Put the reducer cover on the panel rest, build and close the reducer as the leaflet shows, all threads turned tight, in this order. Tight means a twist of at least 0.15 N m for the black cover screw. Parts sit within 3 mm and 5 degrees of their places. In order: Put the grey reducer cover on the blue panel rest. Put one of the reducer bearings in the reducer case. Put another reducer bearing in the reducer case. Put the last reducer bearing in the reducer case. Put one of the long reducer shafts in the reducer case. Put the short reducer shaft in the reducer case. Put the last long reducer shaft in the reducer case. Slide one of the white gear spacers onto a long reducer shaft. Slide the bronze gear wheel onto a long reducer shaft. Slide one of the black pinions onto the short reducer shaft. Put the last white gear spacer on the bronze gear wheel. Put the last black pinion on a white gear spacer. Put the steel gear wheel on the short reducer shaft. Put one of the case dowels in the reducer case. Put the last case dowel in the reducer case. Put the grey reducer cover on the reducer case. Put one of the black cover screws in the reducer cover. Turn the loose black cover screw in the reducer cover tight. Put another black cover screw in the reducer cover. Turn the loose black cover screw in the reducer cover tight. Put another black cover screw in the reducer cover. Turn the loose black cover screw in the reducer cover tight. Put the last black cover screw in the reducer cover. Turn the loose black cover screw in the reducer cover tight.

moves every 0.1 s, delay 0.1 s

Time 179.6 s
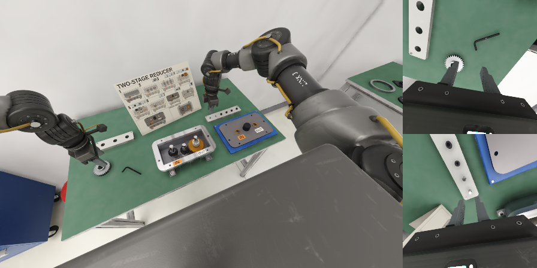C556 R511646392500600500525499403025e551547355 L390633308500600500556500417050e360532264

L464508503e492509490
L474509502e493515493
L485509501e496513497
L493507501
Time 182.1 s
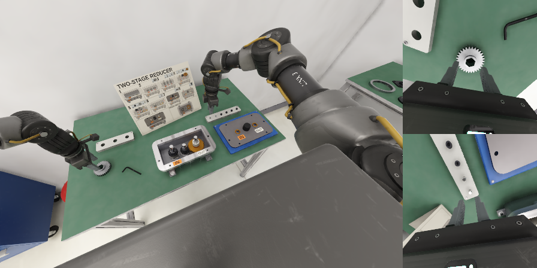C556 R511646392500600500525499403025e551547355 L372654310500600500557500418050e357548262

L500515500
L500510500
hold
hold
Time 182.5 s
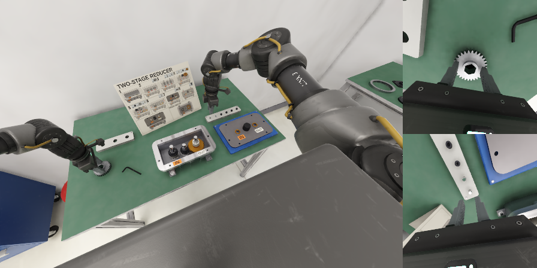C556 R511646392500600500525499403025e551547355 L373661310500600500557500418050e358554264

L500500500
hold
L500500500500500500460
L500500500500500500460
L500500500500500500460
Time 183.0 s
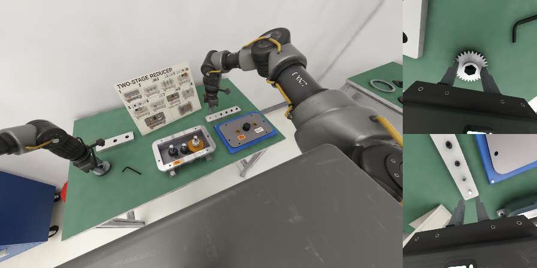C556 R511646392500600500525499403025e551547355 L373662310500600500557500418048e358554264

L500500500500500500464
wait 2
L500497500
L500493500e500492501
L500485500
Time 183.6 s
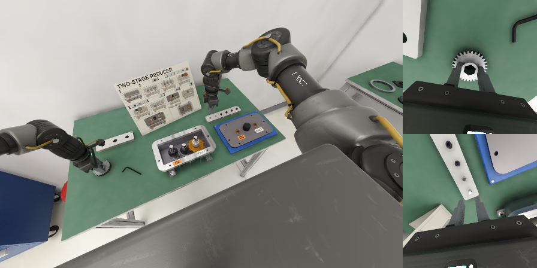C556 R511646392500600500525499403025e551547355 L373662310500600500557500418035e358554264

L503479501
L509473502500499500500
L517470504500498500500
L528470506500497500500
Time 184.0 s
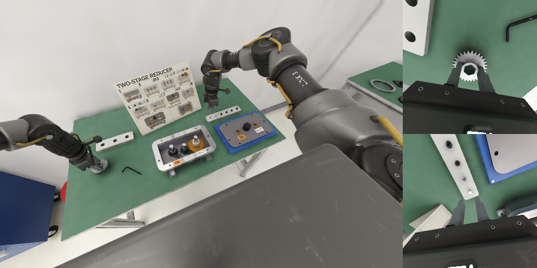C556 R511645392501600500525499403025e551547355 L374654310500600500558500418035e358548263

L538474508500497500500
L549477511500496500500e517486522
L558479513500495500500e523489528
L563481514500494500500e529491532
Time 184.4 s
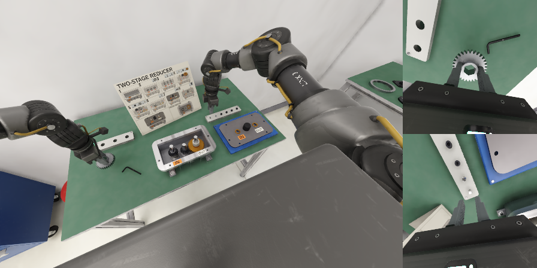C556 R511646392501600499525499403025e551547355 L388644313500600500562500421035e362543268

L564482514500494500500e533493533
L565481514500494500500e538491534
L564482513500494500500e541493533
L564482513500494500500e544492531
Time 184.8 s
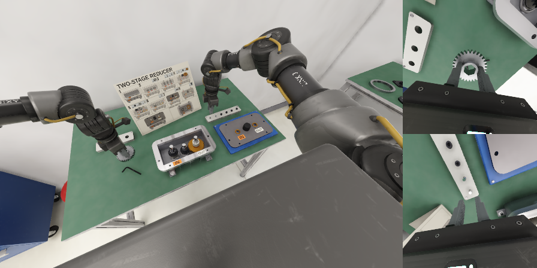C556 R511646392500600500525499403025e551547354 L414637319499600500568501427035e375539282

L564481514500494500500e546492529
L563482514500494500500e548492526
L564482514500494499500e553483523
L563483513500494499500e557481520
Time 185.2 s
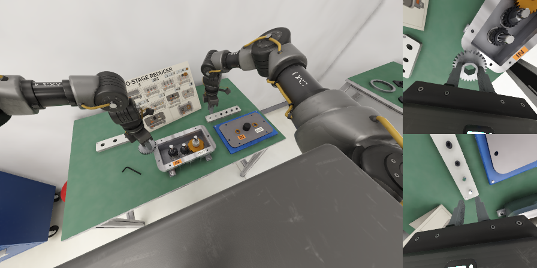C556 R511646392501600500525499403025e551547354 L440630325499600500574500433035e394537294

L560484513500495500500e554488516
L554489511501495500500e551497513
L547495510501496500500e543500509
L535500507501497500500
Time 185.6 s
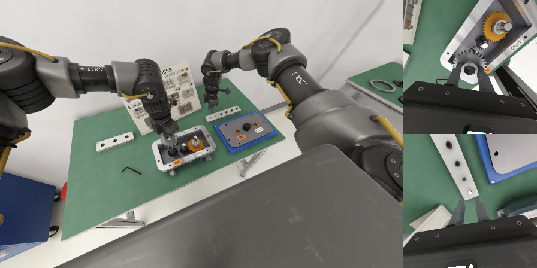C556 R511646392500600500525499403025e550547355 L465624330499600500579500439035e416532301

L524502505500497500500
L513504503
L506505501
hold
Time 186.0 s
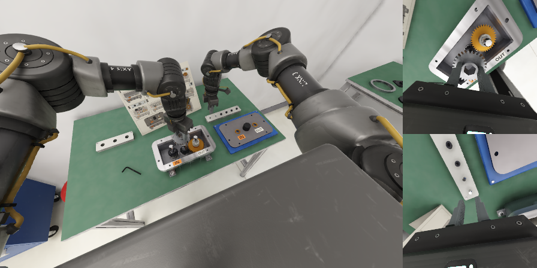C556 R511646392500600500525499403025e550547354 L476625333499600500582501443035e428534303

hold
L500498500
hold
hold
hold
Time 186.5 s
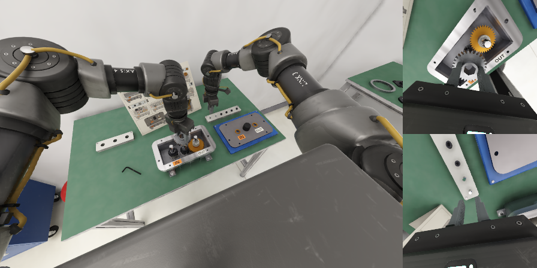C556 R511646392500600500525499403025e551547355 L477627333499600500582500443035e428534303

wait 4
L499498499
hold
hold
hold
L500503499
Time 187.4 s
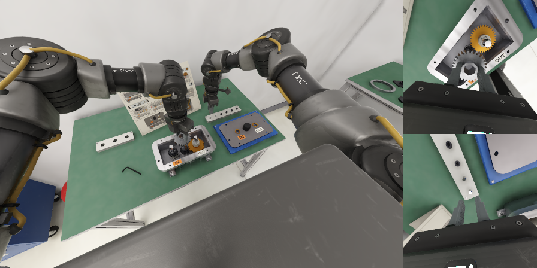C556 R511646392500600500525499403025e551547355 L476627333499600500582500443035e428534303

L500509499500500499500
L499518499
L498526499
L499529499500501500500
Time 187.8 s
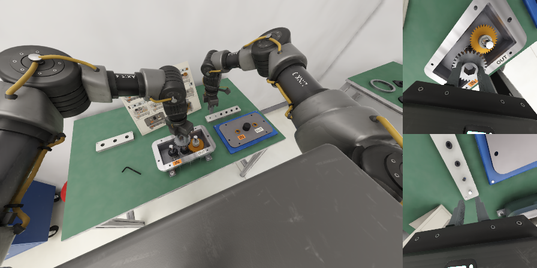C556 R511646392500600500525499403025e551547355 L476632332500600500582500443035e427538304

L500527499
L500521499
L500515499e502509501
L500508499e502502501
